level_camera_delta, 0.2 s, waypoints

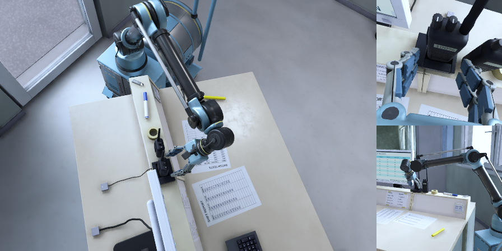R 68 1029 275, -59 78 -18, -29 0 96, 75. Camera 1983, 11 91 40, 99 -12 0

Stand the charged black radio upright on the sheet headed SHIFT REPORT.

R489514497500500500500
